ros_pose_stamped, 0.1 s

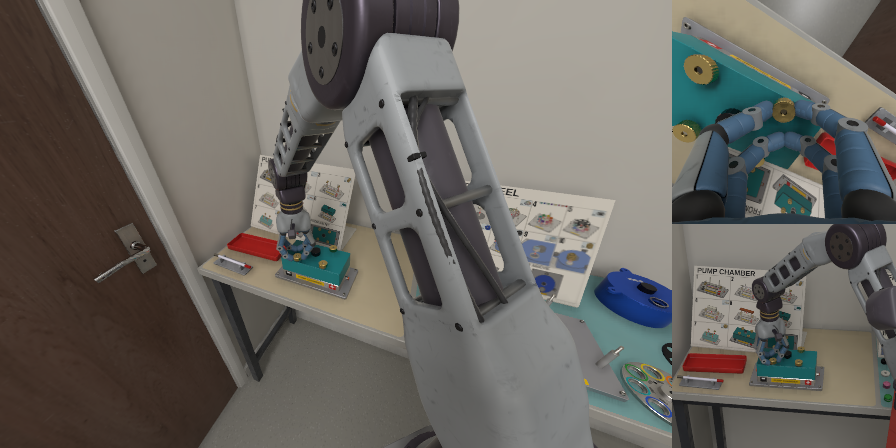R 837 107 96, 0 0 -100, 17 98 0, 18, tips 18 -17 146, 18 17 146, -18 5 141, -18 -5 141. Base. Head -18 33. Camera 297 162 541, 80 -26 -54, -31 -95 0
pose: {position: {x: 0.8370, y: 0.1069, z: 0.0964}, orientation: {x: 0.087, y: 0.996, z: -0.001, w: 0.003}}
gripper: {position: 0.0184}
thumb: {thumb_x: 0.0185, thumb_y: -0.0170, thumb_z: 0.1459}
index: {index_x: 0.0184, index_y: 0.0175, index_z: 0.1458}
middle: {middle_x: -0.0184, middle_y: 0.0052, middle_z: 0.1415}
ring: {ring_x: -0.0184, ring_y: -0.0052, ring_z: 0.1414}
base: {forward: 0.0000, left: 0.0000, turn_left: 0.000}
head: {pan: -0.319, tilt: 0.574}

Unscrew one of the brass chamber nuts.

pose: {position: {x: 0.8373, y: 0.1078, z: 0.0974}, orientation: {x: 0.070, y: 0.998, z: -0.001, w: 0.003}}
gripper: {position: 0.0034}
thumb: {thumb_x: 0.0184, thumb_y: -0.0040, thumb_z: 0.1409}
index: {index_x: 0.0184, index_y: -0.0025, index_z: 0.1378}
middle: {middle_x: -0.0184, middle_y: -0.0018, middle_z: 0.1384}
ring: {ring_x: -0.0184, ring_y: 0.0018, ring_z: 0.1384}
head: {pan: -0.316, tilt: 0.574}
